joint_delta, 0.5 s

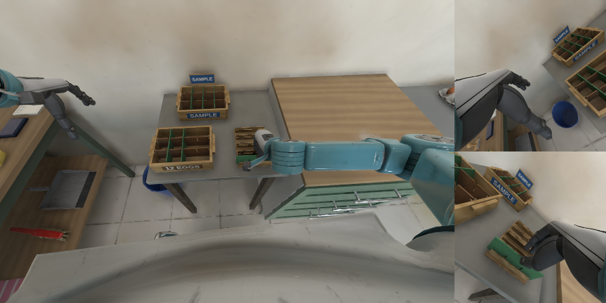R joints 53 45 -85 132 10 -89 88, 396 -151 24, 9 0 -100, 99 -5 9, 17, tips 15 31 125, 21 62 125, 4 63 125. L joints 41 66 -22 126 58 -87 41, 451 334 203, 0 0 -100, -100 0 0, 96, tips 15 12 123, 21 -106 124, 4 -106 125. Torso joints 364. Camera 117 -8 516, 51 -6 -86, -12 -99 0

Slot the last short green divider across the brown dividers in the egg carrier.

R469491486458464537508483t500509500i501491500m500491500
